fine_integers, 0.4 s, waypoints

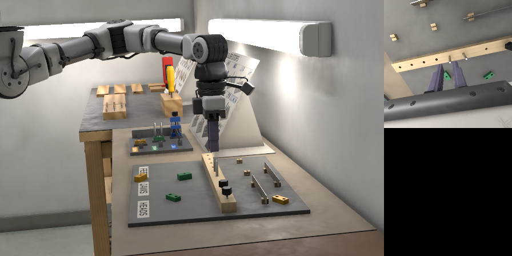R 719 -78 94, -1 0 -100, -5 -100 0, 20. Base. Camera 511 -1314 404, 12 97 -21, 99 -14 -5
71883,-7811,9426,-31373,816,81,1996,0,0,0

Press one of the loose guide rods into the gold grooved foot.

71939,-8205,9197,-31404,822,16,1996,3,-7,-2
